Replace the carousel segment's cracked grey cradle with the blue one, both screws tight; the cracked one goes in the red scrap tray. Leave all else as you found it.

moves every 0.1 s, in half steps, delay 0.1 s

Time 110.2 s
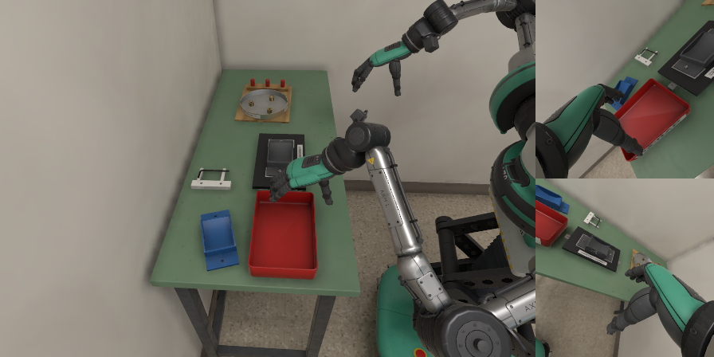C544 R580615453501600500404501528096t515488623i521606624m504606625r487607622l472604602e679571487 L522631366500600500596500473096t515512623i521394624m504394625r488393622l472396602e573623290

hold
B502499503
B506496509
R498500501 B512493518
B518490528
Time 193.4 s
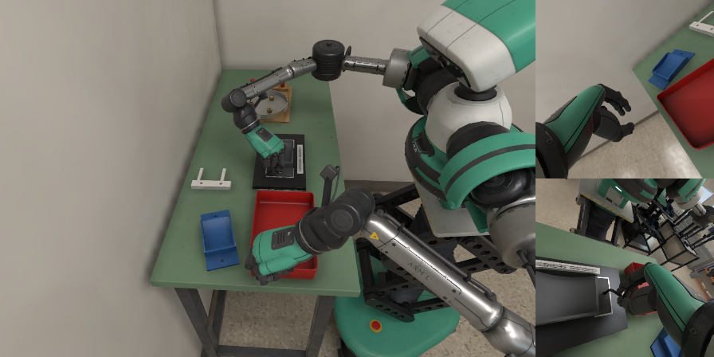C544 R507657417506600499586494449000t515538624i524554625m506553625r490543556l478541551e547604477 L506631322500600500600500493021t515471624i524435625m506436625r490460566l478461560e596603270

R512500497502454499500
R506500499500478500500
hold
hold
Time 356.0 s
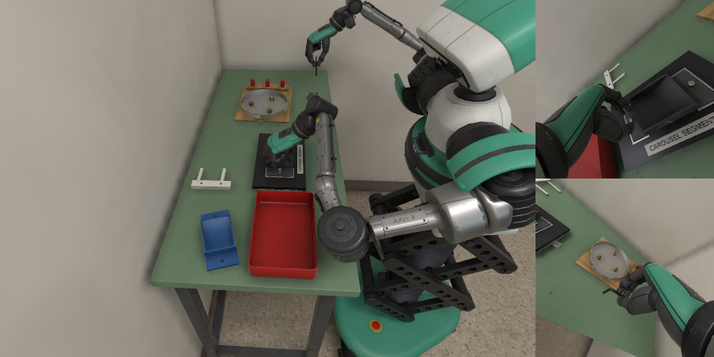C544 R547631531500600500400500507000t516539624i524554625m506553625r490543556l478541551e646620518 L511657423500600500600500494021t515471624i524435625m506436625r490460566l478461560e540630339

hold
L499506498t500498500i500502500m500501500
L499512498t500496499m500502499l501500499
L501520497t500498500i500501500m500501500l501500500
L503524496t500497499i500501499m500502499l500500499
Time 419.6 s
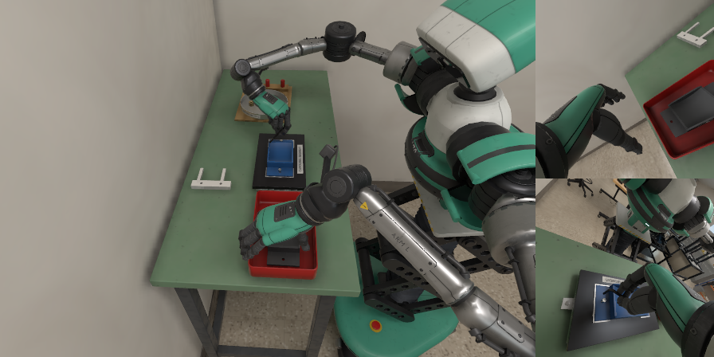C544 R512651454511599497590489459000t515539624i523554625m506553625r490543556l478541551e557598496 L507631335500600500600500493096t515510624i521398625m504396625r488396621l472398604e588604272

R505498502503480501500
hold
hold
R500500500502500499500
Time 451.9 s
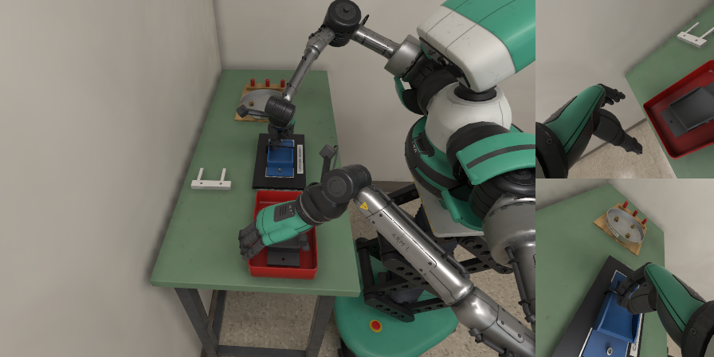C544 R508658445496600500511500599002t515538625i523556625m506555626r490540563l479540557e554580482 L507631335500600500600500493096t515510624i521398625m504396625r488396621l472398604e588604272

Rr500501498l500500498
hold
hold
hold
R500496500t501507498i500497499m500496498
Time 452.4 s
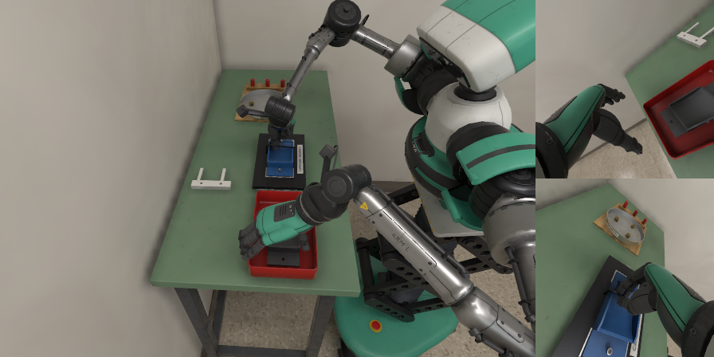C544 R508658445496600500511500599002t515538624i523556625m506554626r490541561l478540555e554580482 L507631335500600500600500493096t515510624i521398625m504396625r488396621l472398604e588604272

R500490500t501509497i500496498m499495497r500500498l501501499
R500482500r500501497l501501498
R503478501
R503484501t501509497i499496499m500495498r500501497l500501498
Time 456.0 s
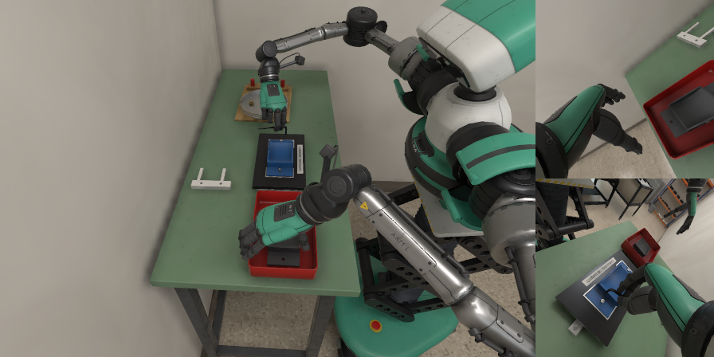C544 R510648456499600500530500405000t515539624i524555625m506554625r490543556l478542551e575593512 L507631335500600500600500493096t515510624i521398625m504396625r488396621l472398604e588604272

R515510495502394499500e439502443
R520516490504396498500e446498444
R517514489504416498500
R512508492502444499500
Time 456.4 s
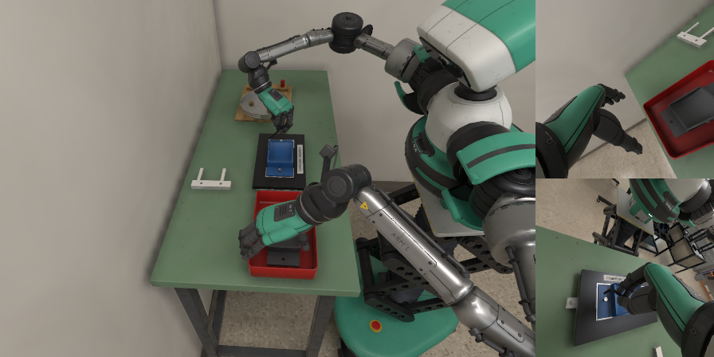C544 R513650456499600499589500454000t515539624i524555625m506554625r490543556l478542551e562593501 L507631335500600500600500493096t515510624i521398625m504396625r488396621l472398604e588604272

R507504497502470499500
R504502500502488499500
hold
hold
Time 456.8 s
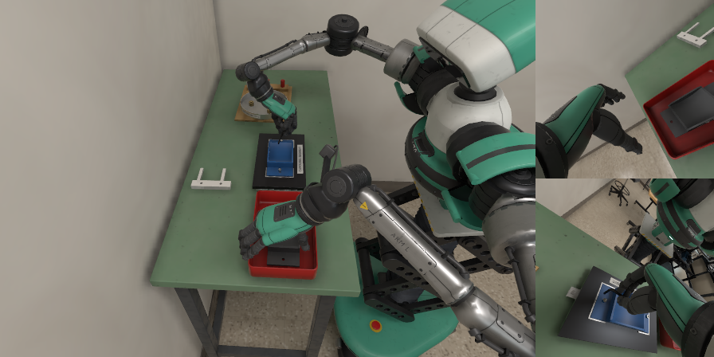C544 R515652455500600500598500480000t515539624i524555625m506554625r490543556l478542551e559594498 L507631335500600500600500493096t515510624i521398625m504396625r488396621l472398604e588604272

hold
hold
hold
R491510491499498494500
R481518483498494487500
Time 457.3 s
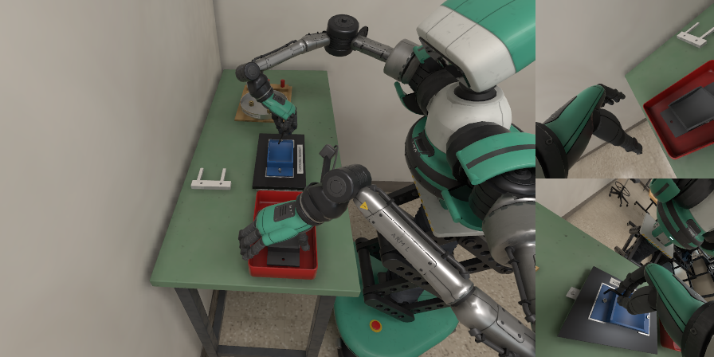C544 R514652455500600500598500480000t515539624i524555625m506554625r490543556l478542551e559594497 L507631335500600500600500493096t515510624i521398625m504396625r488396621l472398604e588604272

R481518483499494489500
R490510489499498494500
R498502496
hold
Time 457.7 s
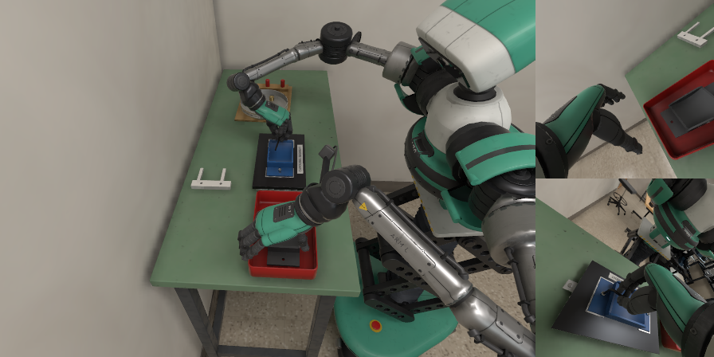C544 R511655451508600499598492483000t515539624i524555625m506554625r490543556l478542551e554597491 L506632335500600500600500493096t515510624i521398625m504396625r488396621l472398604e588604272

hold
R500500500
hold
hold
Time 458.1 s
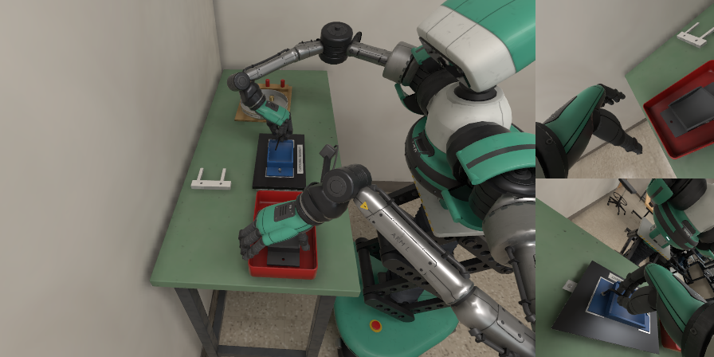C544 R512655451507600499598493483000t515539624i524555625m506554625r490543556l478542551e554597491 L507631335500600500600500493096t515510624i521398625m504396625r488396621l472398604e588604272

hold
R500502500
R499504498
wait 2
R498500501500512500500
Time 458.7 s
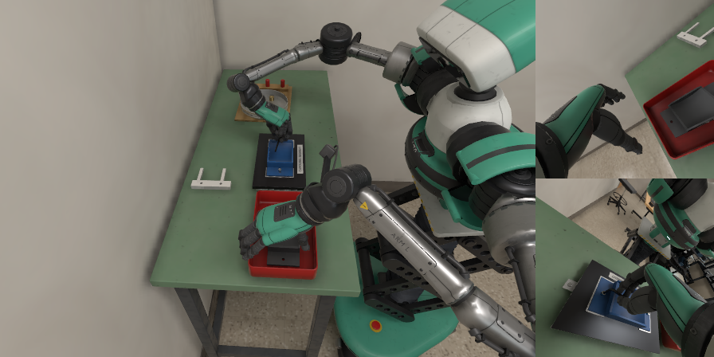C544 R511656451507600499598493482000t515539624i524555625m506554625r490543556l478542551e554597490 L507631335500600500600500493096t515510624i521398625m504396625r488396621l472398604e588604272

R495500503500528500500e508498512
R491500504500540500500
R490500507498548501500
R490500507498552501500
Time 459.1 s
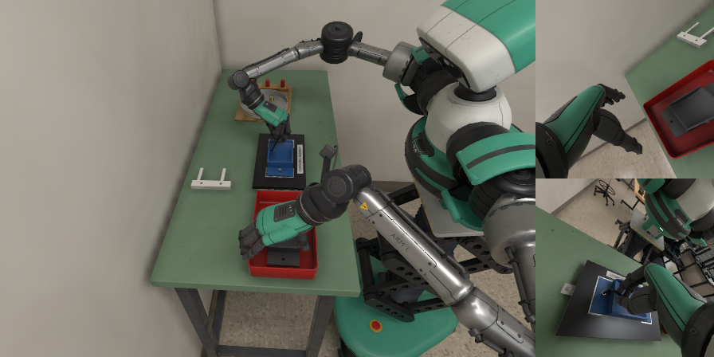C544 R510656452507600498593493465000t515539624i524555625m506554625r490543556l478542551e555597492 L507631335500600500600500493096t515510624i521398625m504396625r488396621l472398604e588604272

R489500510500554500500t500515495i498492497m500491495e525500533
R489498510500554500500e527496533
R492498511498554501500e532498538
R494500512498554501500e535500541
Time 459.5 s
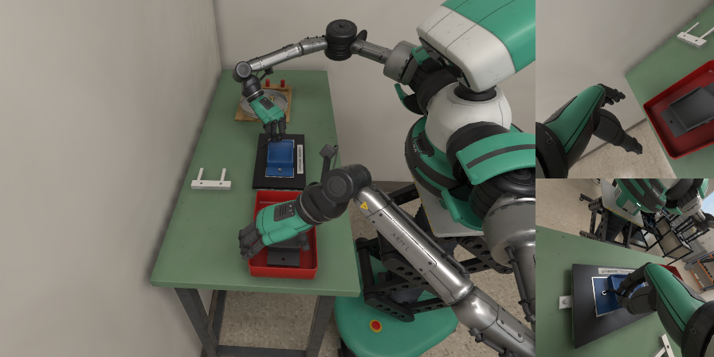C544 R508656453505600496573493431000t515539624i524554625m507554625r490543556l478542551e560597499 L507631335500600500600500493096t515510624i521398625m504396625r488396621l472398604e588604272

R494500514498554501500e537500540
R495500513498552501500e542502540
R497498512498552501500e543502539
R498498514498552501500e547498537
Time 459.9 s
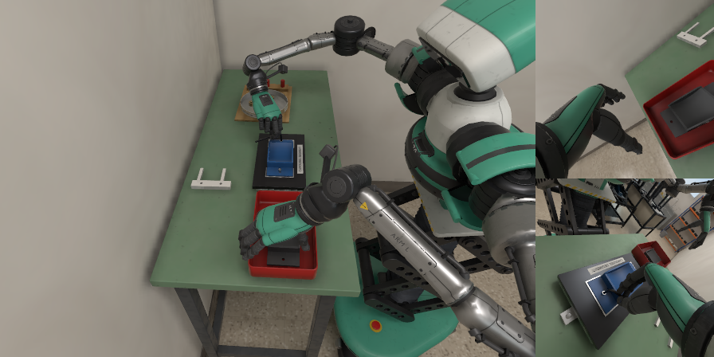C544 R506656456503600494540493409000t515539625i524554625m507554625r490543556l478542551e568597508 L507631335500600500600500493096t515510624i521398625m504396625r488396621l472398604e588604272

R500500513500554500500t502516494i498494498
R500498513500554500500
R502500513498552501500
R503500514498552501500
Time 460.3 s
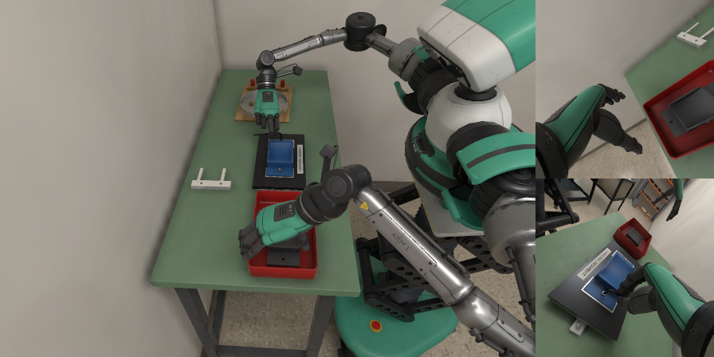C544 R506656459500600493501493400000t515539625i523554625m507554625r490543556l478542551e579597515 L507631335500600500600500493096t515510624i521398625m504396625r488396621l472398604e588604272

R505500515500554500500
R506500513500554500500
R506498513500552500500e550496520
R508500512500552500500
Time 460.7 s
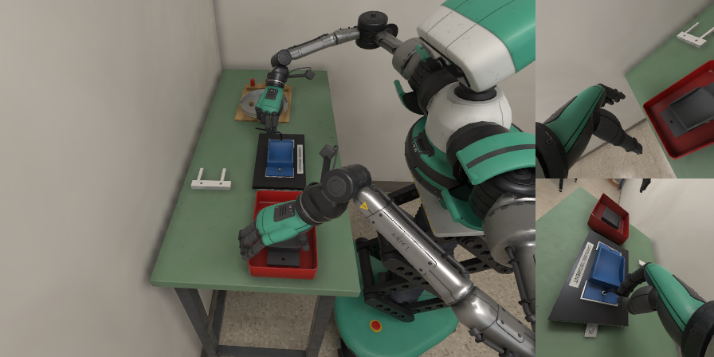C544 R507656462497600494462493408000t515539624i523554625m507554625r490543556l478542551e590598521 L507631335500600500600500493096t515510624i521398625m504396625r488396621l472398604e588604272

R509500509498548501500
R504500505498522501500
R499500498500494500500
R496500495500482500500
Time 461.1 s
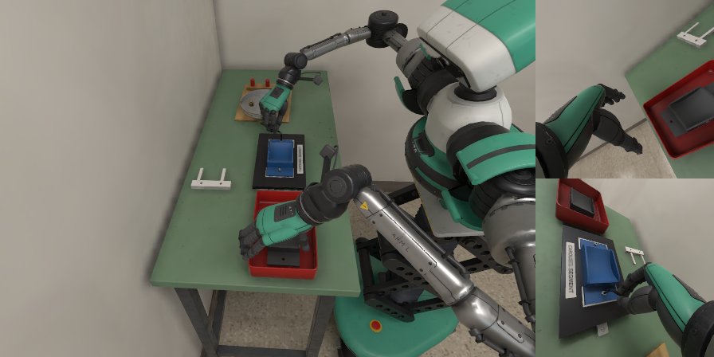C544 R508656464495600494436492423000t515539624i523554625m507554625r490543556l478542551e598599524 L507631335500600500600500493096t515510624i521398625m504396625r488396621l472398604e588604272

hold
R504500503500514500500
R508500507502538499500
R507498505500530500500
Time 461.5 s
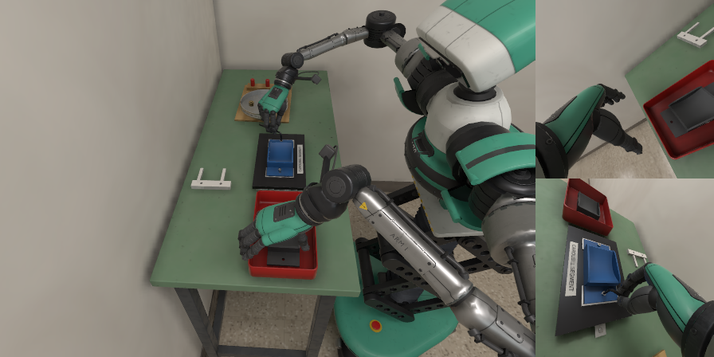C544 R508657463495600494439492421000t515539624i523554625m507554625r490543556l478542551e597599523 L506631335500600500600500493096t515510624i521398625m504396625r488396621l472398604e588604272

hold
R500500500500502500500
hold
hold
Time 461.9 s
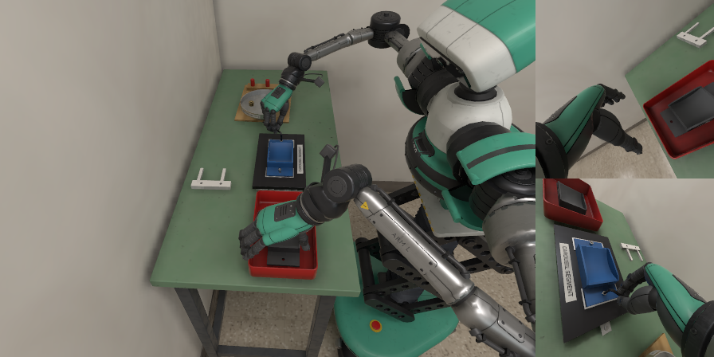C544 R509657464495600495429492430000t515539624i523554625m507554625r490543556l478542551e600599524 L507631335500600500600500493096t515510624i521398625m504396625r488396621l472398604e588604272

hold
hold
R504500503500520500500
R508500507499540498500
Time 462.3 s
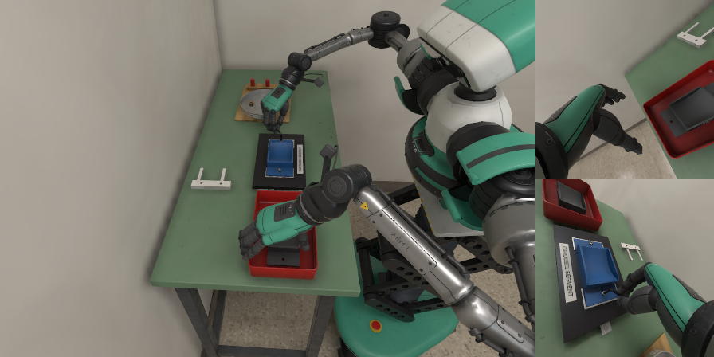C544 R509657464495600495429492430000t515539624i523555625m507554625r490543556l478542551e600599524 L507631335500600500600500493096t515510624i521398625m504396625r488396621l472398604e588604272

R515500508499558498500
R517500507499570498500
R518500505497580499500
R519500502497586499500
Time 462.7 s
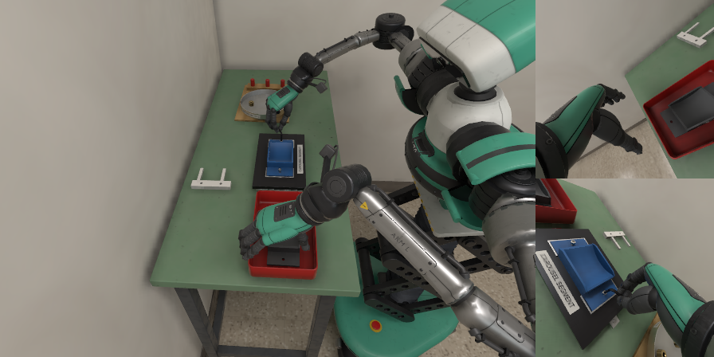C544 R511657466494600497407493464000t515539624i523555625m507554625r490543556l478542551e606601525 L507631335500600500600500493096t515510624i521398625m504396625r488396621l472398604e588604272

R521500498498588501500
R522500494500590500500
R520500490500594500500e406460472
R518500487499594498500e392456457
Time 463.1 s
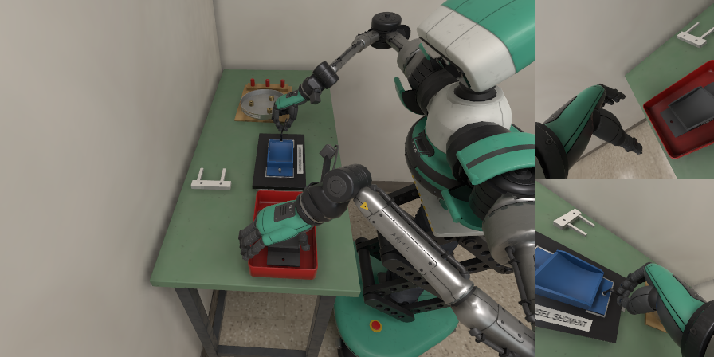C544 R516657465492600499404493527000t515539624i523555625m507554625r490543556l478542551e599600524 L507631335500600500600500493096t515510624i521398625m504396625r488396621l472398604e588604272

R516500483501594497500e384454443
R515502480501594497500e386462431
R510500480501582497500e407480432
R506500484500564496500e433490444
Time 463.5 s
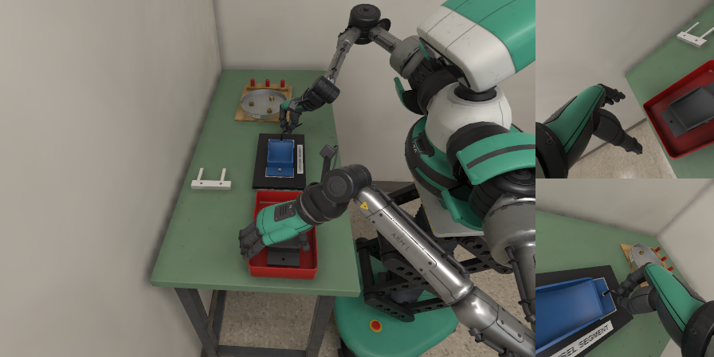C544 R519656463492600504444493583000t515539624i523554625m507554625r490543556l478542551e577591513 L507631335500600500600500493096t515510624i521398625m504396625r488396621l472398604e588604272

R504500489500542496500e459488462 Le500496500
hold
R502500499501504497500
hold
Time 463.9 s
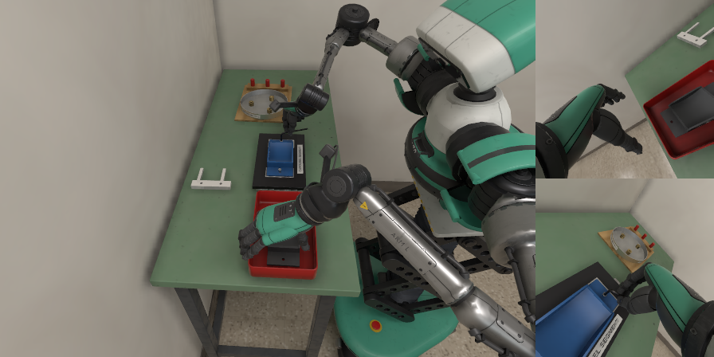C544 R520656460495600506474493596000t515539624i523554625m507554625r490543556l478542551e568589505 L506631335500600500600500493096t515510624i521398625m504396625r488396621l472398604e588603272

hold
hold
R503498501
R503496501i500494497m498490495
R503494501
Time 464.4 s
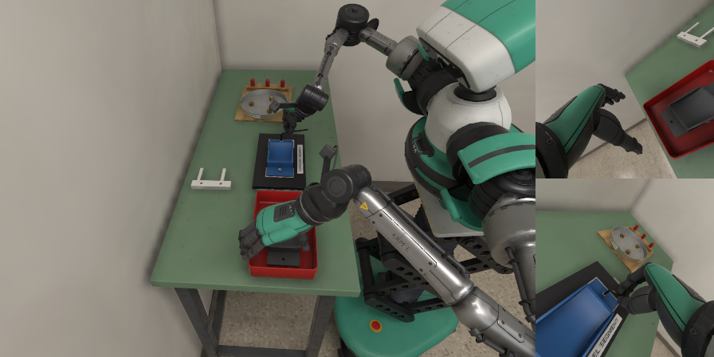C544 R520656460496600507474492596000t515539624i523554625m507554625r490543556l478542551e568589505 L507631335500600500600500493096t515510624i521398625m504396625r488396621l472398604e588603272

R503490501e500490500
R503486501500498500500e506482499
R500488504500478500500i499494498m500492496e521478512
R496492511500454500500e542488531
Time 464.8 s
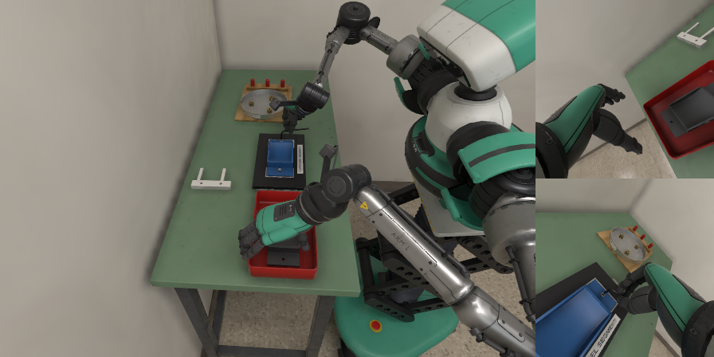C544 R520654461495600507473493596000t515539624i524555625m506553625r490543556l478542551e568587505 L507631335500600500600500493096t515510624i521398625m504396625r488396621l472398604e588603272

R492492520500424500500e577516563
R488492526501398502500e615540582
R485494525501388502500e637556580
R480494519501388502500e631562559
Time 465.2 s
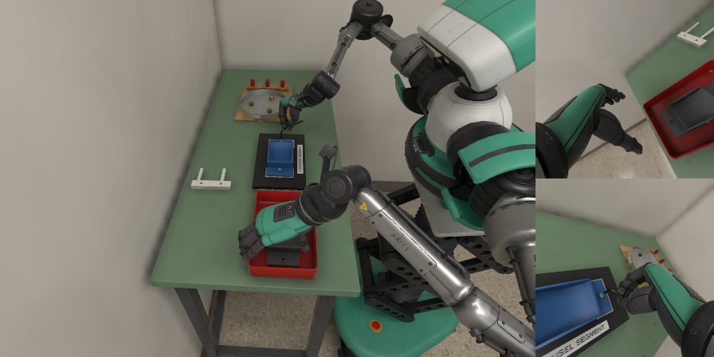C544 R519653464494600503428493569000t516539624i525555625m507554625r490543556l478542551e584589517 L506632335500600500600500493096t515510624i521398625m504396625r488396621l472398604e588603272

R477494513499396503500e607558537
R479494508499406503500e574542520
R479494503499412503500e542524509
R479496499499416503500e512510503
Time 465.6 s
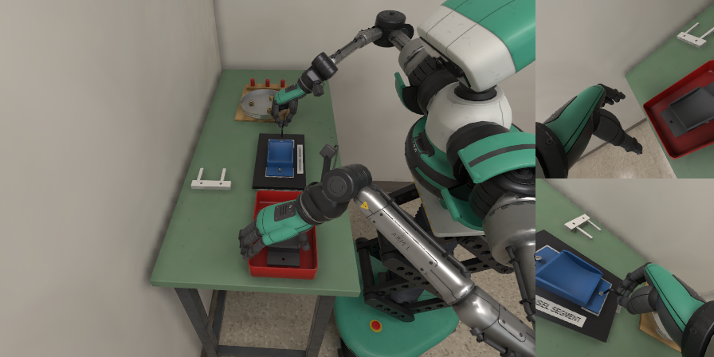C544 R515652467494600498400494499000t516539624i525555625m507554625r490543556l478542551e606600525 L507631335500600500600500493096t515510624i521398625m504396625r488396621l472398604e588603272

R479498499498418501500e490496498
R480498496498418501500
R482496491498418501500
R485498487498418501500e440496487 Le502500499
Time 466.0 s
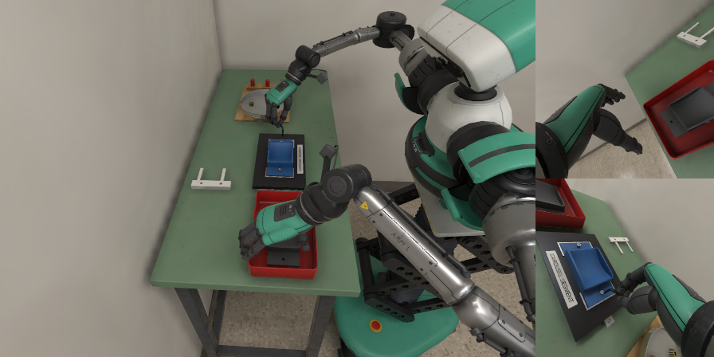C544 R511652466496600495419494441000t516539624i525555625m507554625r490543556l478542551e604599525 L507631335500600500600500493096t515510624i521398625m504396625r488396621l472398604e588603272

R485498483498408501500e422502476
R489500477498394501500e400502464
R493498472498386501500e388492448
R499502471500384500500e389496436
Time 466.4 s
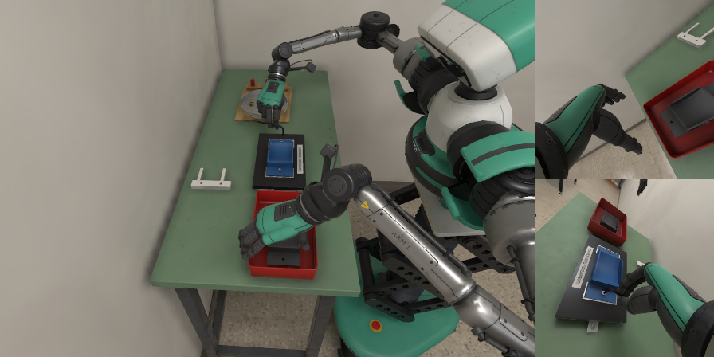C544 R508652463500600493475493403000t516539624i525555625m507554625r490543556l478542551e588598520 L507631335499600500600501493096t515510624i521398625m504396625r488396621l472398604e588603272

R506498471501384502500e396498428
R514502473502384499500e406500421
R518500478502382499500e421492420
R523500482503382501500e440482427
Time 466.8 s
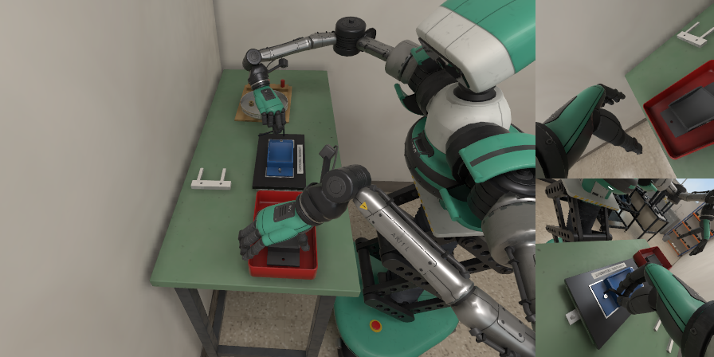C544 R509652457506600495557492418000t516539624i525555625m507554625r490543556l478542551e566598506 L507631335500600500600500493096t515510624i521398625m504396625r488396621l472398604e588603272

R523500489503402501500e461486448
R517498494504430500500e476490465
R511500499504460500500
R504500500502484499500
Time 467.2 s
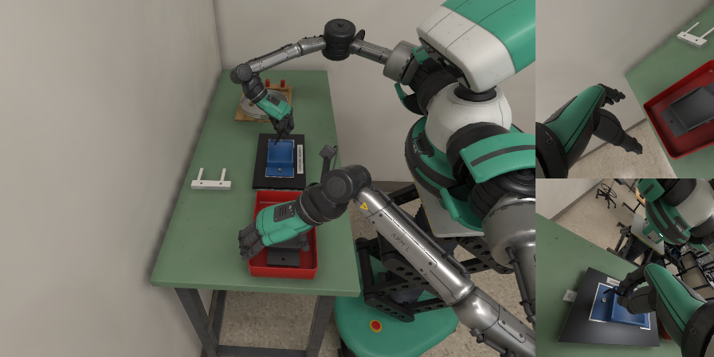C544 R513652454508600500597493476000t516539624i525555625m507554625r490543556l478542551e557596494 L507631335500600500600500493096t515510624i521398625m504396625r488396621l472398604e588603272

hold
hold
hold
hold
hold
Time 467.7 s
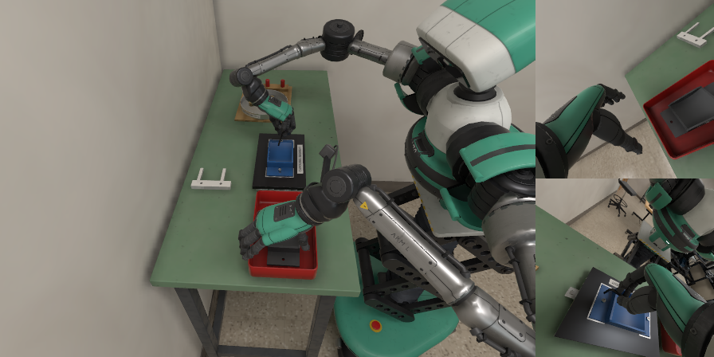C544 R514652454508600501598492483000t516539624i525555625m507554625r490543556l478542551e556596493 L507631335500600500600500493096t515510624i521398625m504396625r488396621l472398604e588603272

R495508494498500505500
R488516490495500509500
R488516490495500507500
R495508494
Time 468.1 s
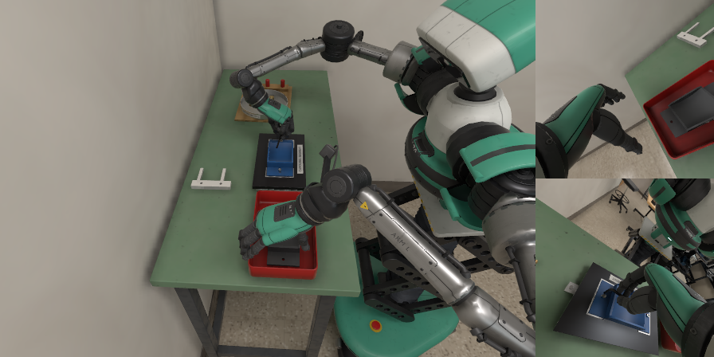C544 R512654452504600499598496483000t516539624i525555625m507554625r490543556l478542551e556596493 L507631335500600500600500493096t515510624i521398625m504396625r488396621l472398604e588603272

R499502498499502503500
R500500500
Rt502516495i498494498m499491496
hold
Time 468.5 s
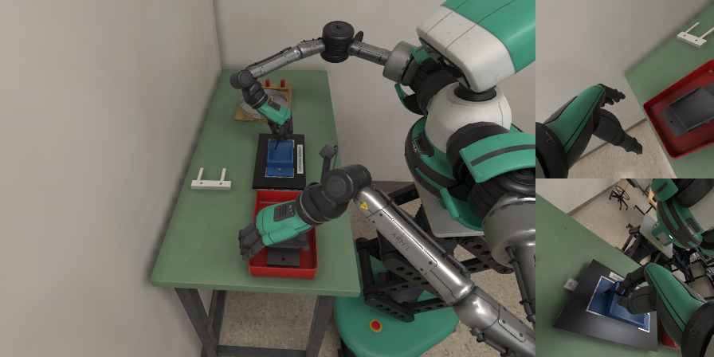C544 R512655452503600498598497482000t516539624i525555625m507554625r490543556l478542551e556597493 L507631335500600500600500493096t515510624i521398625m504396625r488396621l472398604e588603272

hold
hold
hold
R502502499
R503504496
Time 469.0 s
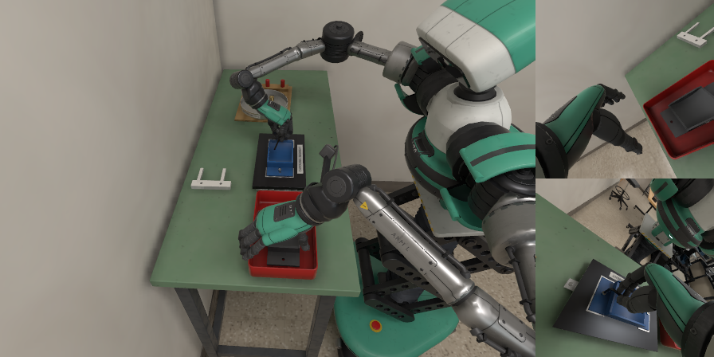C544 R512655452503600498598497482000t516540625i524556625m507554626r490543556l478542551e556597493 L507631335500600500600500493096t515510624i521398625m504396625r488396621l472398604e588603272

hold
R501502497500498500500
R502502499500494500500
R502502499500490500500
